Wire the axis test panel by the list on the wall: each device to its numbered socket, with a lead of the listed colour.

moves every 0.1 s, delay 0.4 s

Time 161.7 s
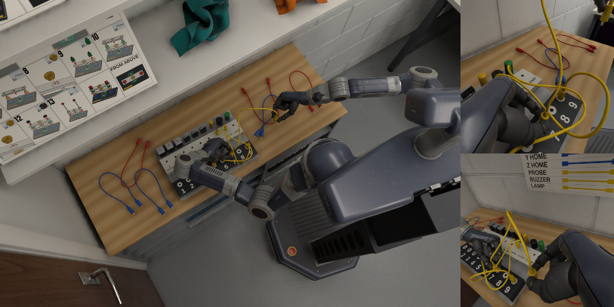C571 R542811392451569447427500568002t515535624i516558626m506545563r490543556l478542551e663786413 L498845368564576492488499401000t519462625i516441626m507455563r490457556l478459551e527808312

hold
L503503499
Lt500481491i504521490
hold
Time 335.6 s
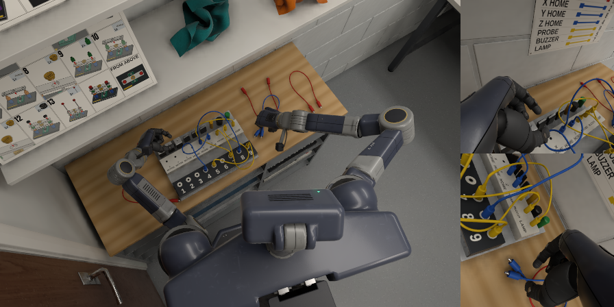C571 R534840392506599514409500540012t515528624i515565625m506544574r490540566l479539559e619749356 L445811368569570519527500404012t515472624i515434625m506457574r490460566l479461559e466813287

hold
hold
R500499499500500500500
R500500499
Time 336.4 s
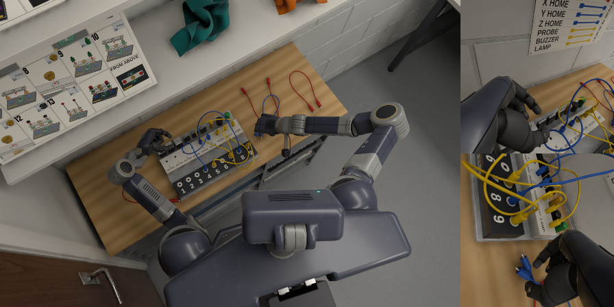C571 R534848392505597524402500521012t515528624i515565625m506544574r490540566l479539559e614749359 L445811368569570519527500404012t515472624i515434625m506457574r490460566l479461559e466813287

R500513499
R500511499
R500508498
hold
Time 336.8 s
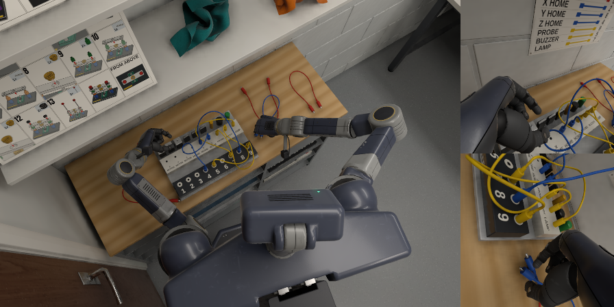C571 R533852392505597523402500521012t515528624i515565625m506544574r490540566l479539559e614753358 L445811368569570519527500404012t515472624i515434625m506457574r490460566l479461559e466813287

hold
hold
R500502497507499498500
R499503497514498497500
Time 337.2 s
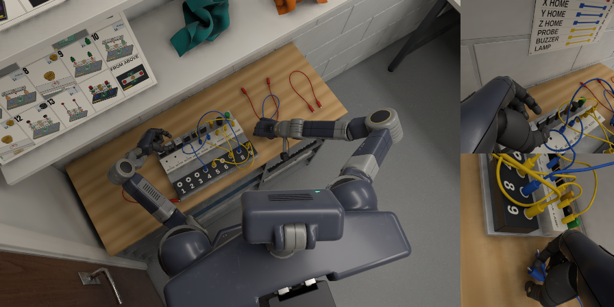C571 R533857392505597524402500520012t515528624i515565625m506544574r490540566l479539559e613757358 L445811368569570519527500404012t515472624i515434625m506457574r490460566l479461559e466813287

R500503497517499497500i500501500
R500503498518499496500
R500504500518498496500t501500501
R500504500518498496500t501503500i500496500
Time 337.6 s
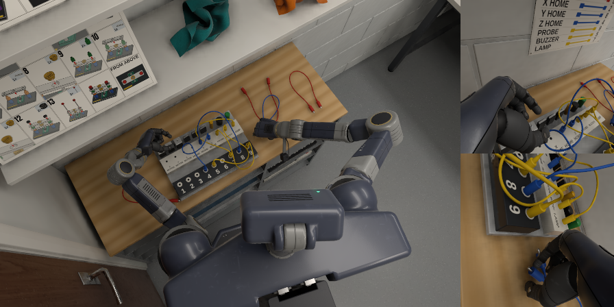C571 R533857392505596528402500520012t514528624i515565625m506544574r490540566l479539559e616762354 L445811368569569519527500404012t515472624i515434625m506457574r490460566l479461559e466813287

R500504500518499496500t502510498i502490498m500500497r500500497l500500498
R500504500517499497500t502515496i502486496
R501503500511499498500t501510497i501492497m500500497r500500497l501500497
Rt500501500i500498500m500500497r500500497
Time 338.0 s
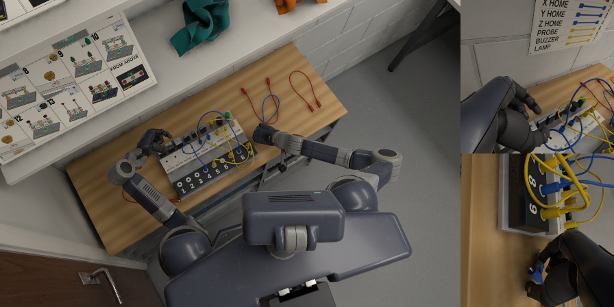C571 R533858392508585552401499517011t514528624i515564625m506544574r490540566l479539559e621785334 L446811368569569519527500404012t515472624i515434625m506457574r490460566l479461559e466813287

Rt500495501i499504501m500500497l500500498
Rr500501498
Rm500499501r500501501l500500501
Ri499505501m500499503r500500502
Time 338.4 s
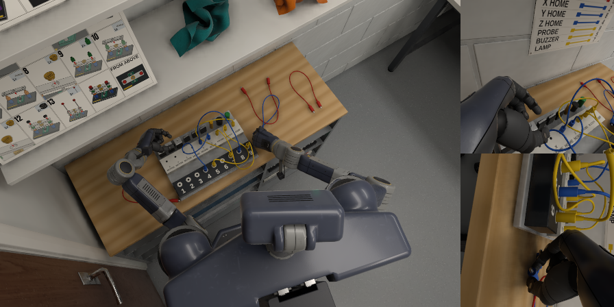C571 R533858393510571570401499515002t515534623i516559624m506544571r490540563l479539557e618798317 L445811368569569519527500404012t515472624i515434625m506457574r490460566l479461559e466813287

Rl500500502
Rm500500502r500500502
Rl500500501
Rm500500501r500500501
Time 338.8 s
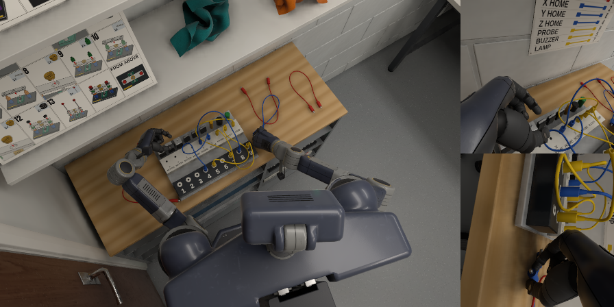C571 R533858393510571570401500515006t515530624i516560624m506544569r490541561l479540556e618798317 L445811368569570519527500404012t515472624i515434625m506457574r490460566l479461559e466813288

hold
Rt501503500i501497500
Rt501509498i501492498m500500498r500500498l501500499
Rt502515496i502486496m500500497r500500497l501500498
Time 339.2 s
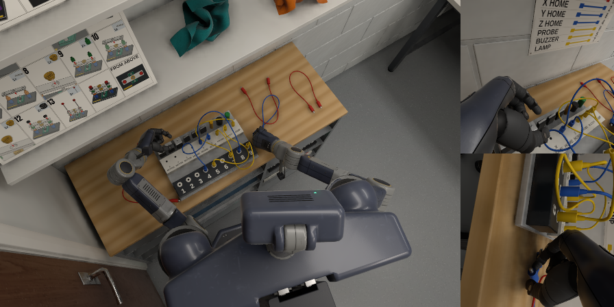C571 R533858393511571570401500515007t515530624i516561624m506543572r490541564l478539558e618798317 L445811368569570519527500404012t515472624i515434625m506457574r490460566l479461559e466813288

Rt502514496i503486495m500500497
Ri502486495m500500497r500500497l500500498
Ri502486495m500500497r500500497l500500498
Rt501512496i502485495m500500497l500501498
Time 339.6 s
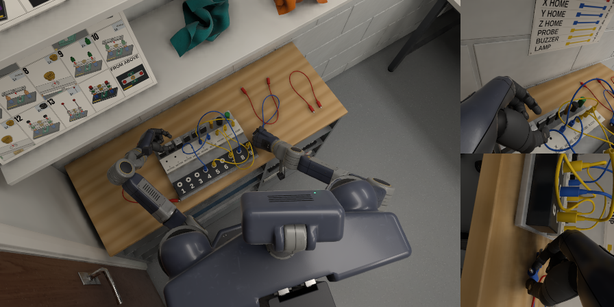C571 R533858393510571570401499515004t515533623i516560625m506543572r490541564l479539558e617798317 L445811368569569519527500404012t515472624i515434625m506457574r490460566l479461559e466813287

Rm500500497r500501497l501501498
Rm500500497l500501498
R501501500t502515495i503483494r500501498l500501498
R501499500i503483493m500501498r499501498
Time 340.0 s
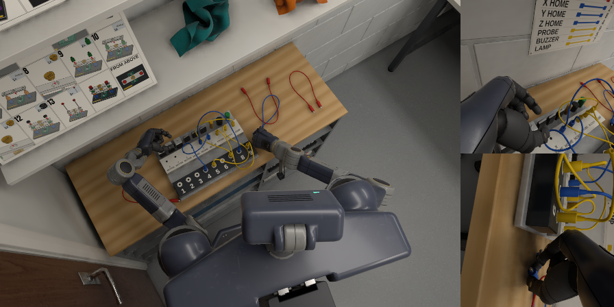C571 R533858393510571570401499515001t515535623i516559624m507543568r490540560l479540555e617798317 L445811368569569519527500404012t515472624i515434625m506457574r490460566l479461559e466813287

Rt502517494i503482493l500501499
R501497499t502514495i503485494r500501499l500501499
Rt501509498i502491497m500501499r500501499
R500498499t501506499i501493498
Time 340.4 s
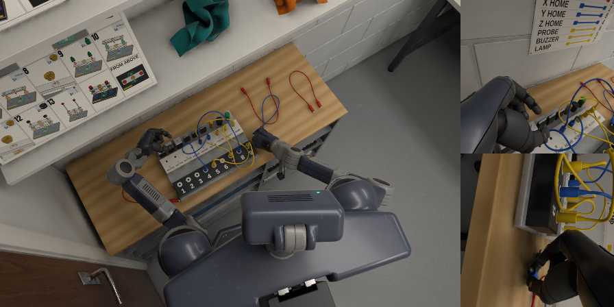C571 R532858393510571570401499515001t515535623i516558625m507543564r490541558l479541552e617798317 L445811368569569519527500404012t515472624i515434625m506457574r490460566l479461559e466813287

hold
Rt501507498
Ri501493498
R500495499
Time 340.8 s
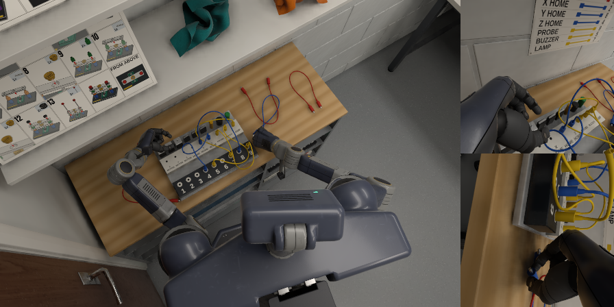C571 R533857393511571570401500515002t515535623i517558625m507545563r490542556l478542551e618798317 L445811368569570519527500404012t515472624i515434625m506457574r490460566l479461559e466813287

R500486498
R500474498499500501500
R500461499497500502500t501506498i501494498
R500452500496501502500
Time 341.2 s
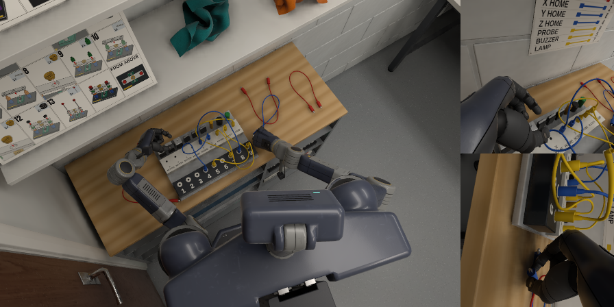C571 R533857393511571570401500515003t515534624i516558625m507545563r490543556l478542551e618798317 L445811368569570519527500404012t515472624i515434625m506457574r490460566l479461559e466813287

R500447501495501502500m500500501
R500445500494501503500 L506499501
R500445500494501504500 L518498505
R501445500494501504500 L529497509
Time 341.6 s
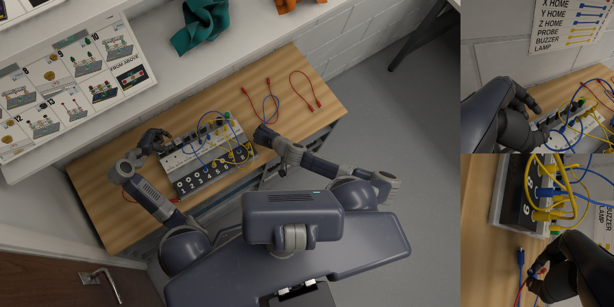C571 R533847393510572568401499515003t515534624i516559625m507545563r490543556l478542551e622791323 L445811368569569519527500404012t515472624i515434625m506457574r490460566l479461559e466813287

R503445500494501503500 L535497511500499501500
R504446500493501504500r500500501e510443515 L537496513
R508447502493501504500t500505499 L538497513500498501500
R512447503493501504500 L538497513500498501500
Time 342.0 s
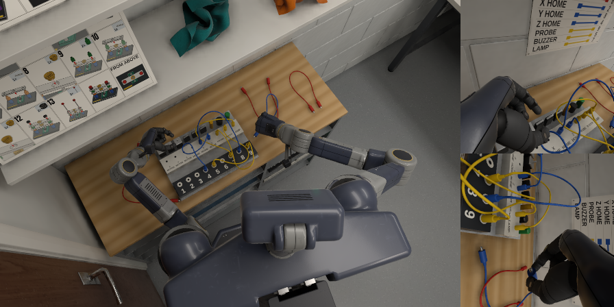C571 R533824393507578562402496517003t515534624i516559625m507545563r490543556l478542551e629774334 L449811370569569519527500404012t515472624i515434625m506457574r490460566l479461559e467814287

R517448503493501505500t500507498i501492497 L537497512500498501500
R520449504492501505500t501510497i501491497r500500499 L537497512500498502500
R521450505492502505500t501511496i502489496m500500499 L538497513
R519450505492501506500t501513496i502488496 L538497513500498501500
